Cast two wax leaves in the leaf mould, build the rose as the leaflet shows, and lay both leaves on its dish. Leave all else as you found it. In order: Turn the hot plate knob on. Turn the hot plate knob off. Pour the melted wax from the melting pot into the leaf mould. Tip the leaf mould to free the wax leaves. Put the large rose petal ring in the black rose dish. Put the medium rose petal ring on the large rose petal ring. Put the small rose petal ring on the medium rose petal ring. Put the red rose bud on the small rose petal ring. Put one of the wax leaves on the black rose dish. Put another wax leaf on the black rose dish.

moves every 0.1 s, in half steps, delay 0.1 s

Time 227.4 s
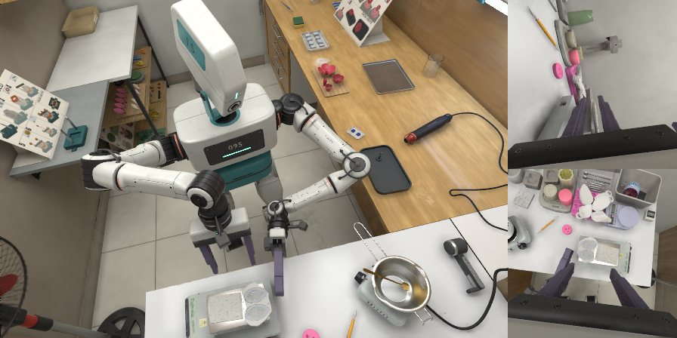C553 R469681309505596474402500480086e395627351 L496719299498501400500400499028e565697392

hold
hold
hold
hold
hold
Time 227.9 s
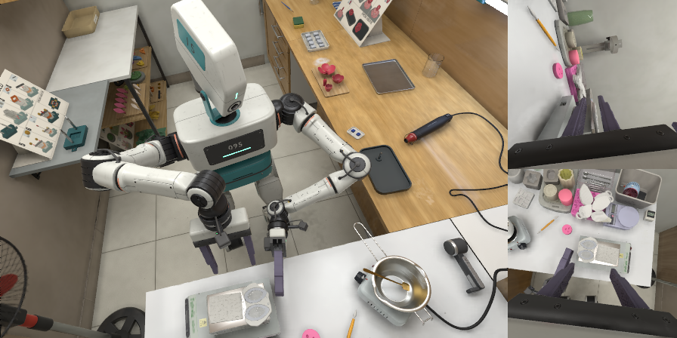C553 R469681309505596474402500480086e395627351 L496719299498501400500400499028e565697392

hold
hold
hold
hold
hold
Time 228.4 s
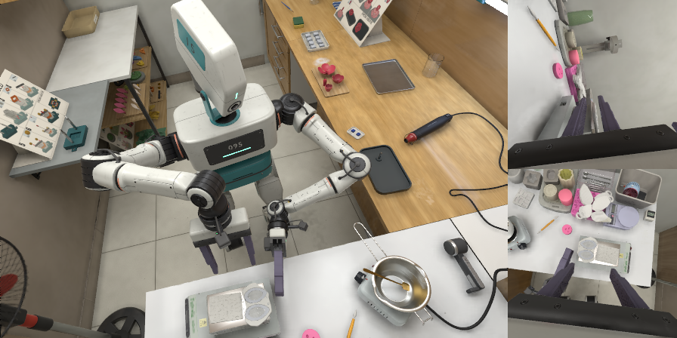C553 R469681309505596474402500480086e395627351 L496719299498501400500400499028e565697392

hold
hold
hold
hold
hold
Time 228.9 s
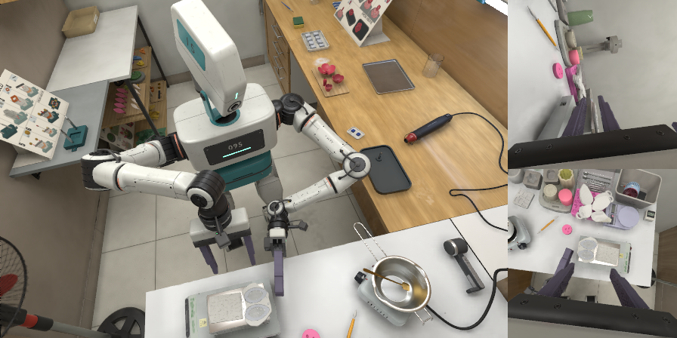C553 R469681309505596474402500480086e395627351 L496719299498501400500400499028e565697392

hold
hold
hold
hold
hold
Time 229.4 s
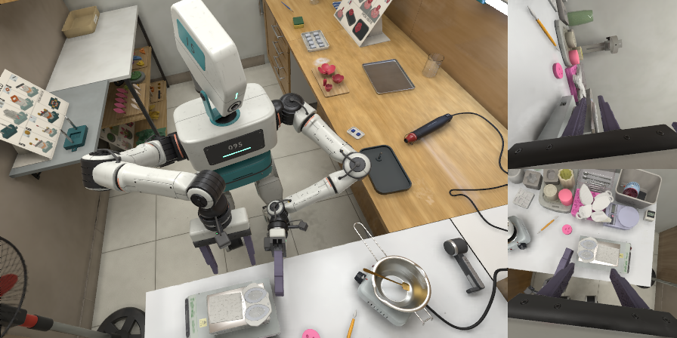C553 R469681309505596474402500480086e395627351 L496719299498501400500400499028e565697392

hold
hold
hold
hold
hold
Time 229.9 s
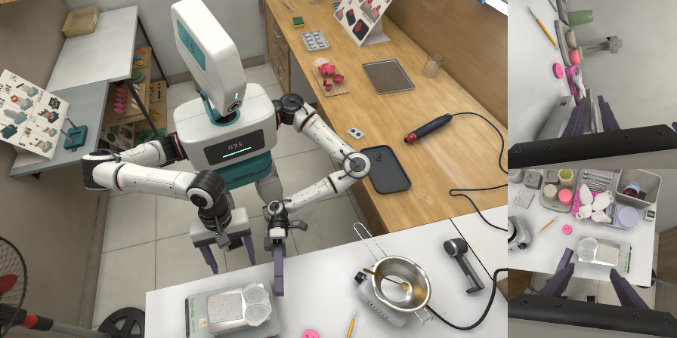C553 R469681309505596474402500480086e395627351 L496719299498501400500400499028e565697392

hold
hold
hold
hold
hold
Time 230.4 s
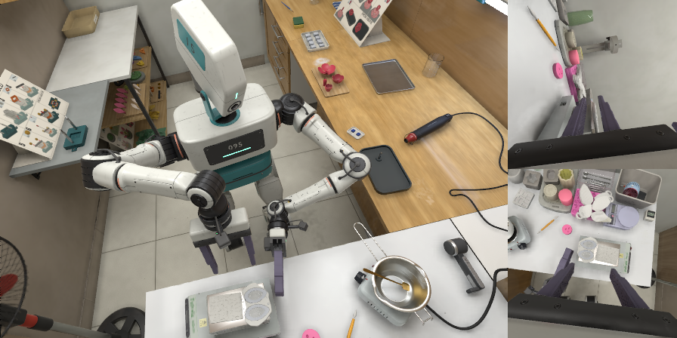C553 R469681309505596474402500480086e395627351 L496719299498501400500400499028e565697392

hold
hold
hold
hold
hold
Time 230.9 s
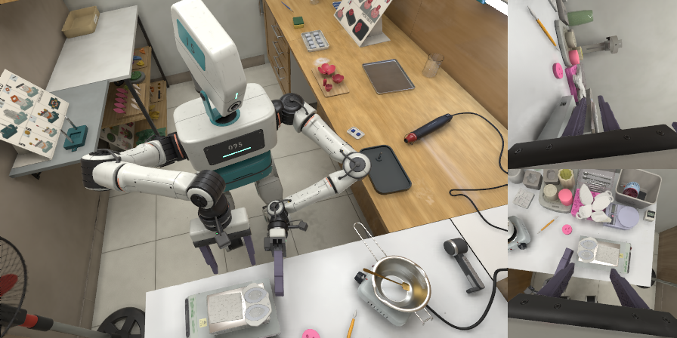C553 R469681309505596474402500480086e395627351 L496719299498501400500400499028e565697392

hold
hold
hold
hold
hold
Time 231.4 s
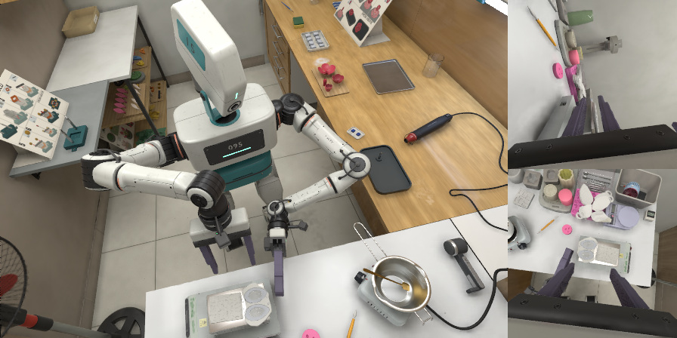C553 R469681309505596474402500480086e395627351 L496719299498501400500400499028e565697392

hold
hold
hold
hold
hold
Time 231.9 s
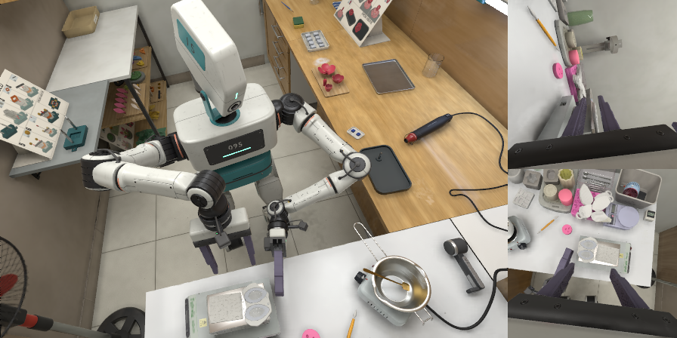C553 R469681309505596474402500480086e395627351 L496719299498501400500400499028e565697392

hold
hold
hold
hold
hold
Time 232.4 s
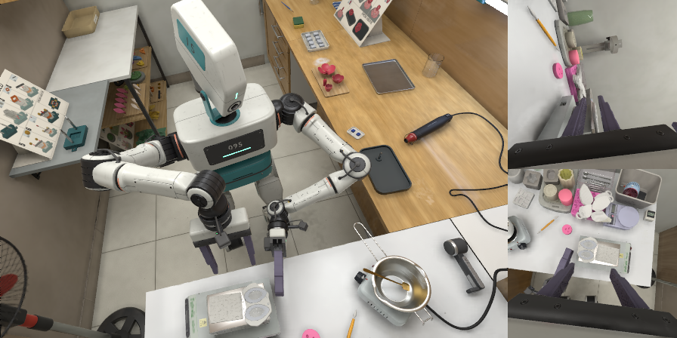C553 R469681309505596474402500480086e395627351 L496719299498501400500400499028e565697392

hold
hold
hold
hold
hold
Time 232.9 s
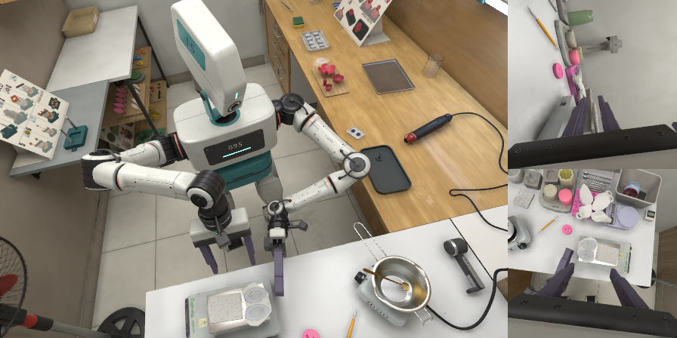C553 R469681309505596474402500480086e395627351 L496719299498501400500400499028e565697392

hold
hold
hold
hold
hold
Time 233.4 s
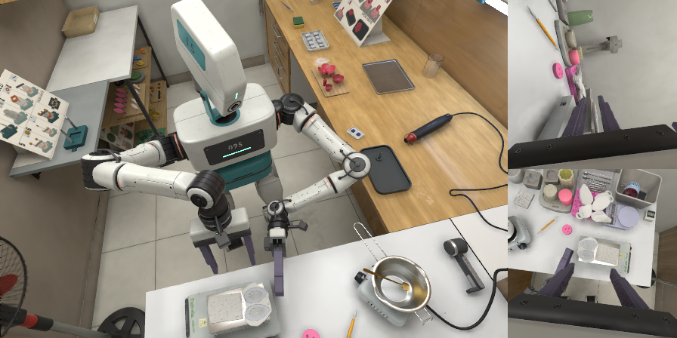C553 R469681309505596474402500480086e395627351 L496719299498501400500400499028e565697392

hold
hold
hold
hold
hold
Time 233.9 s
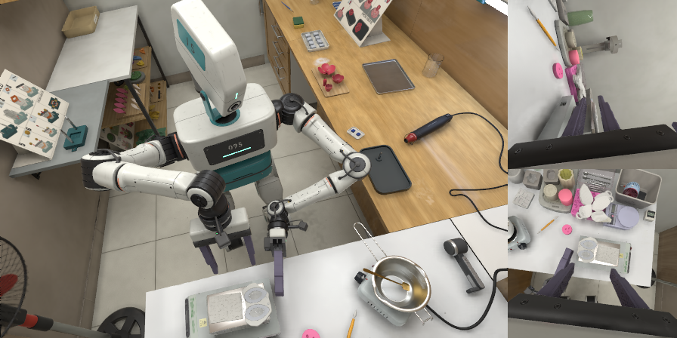C553 R469681309505596474402500480086e395627351 L496719299498501400500400499028e565697392

hold
hold
hold
hold
hold
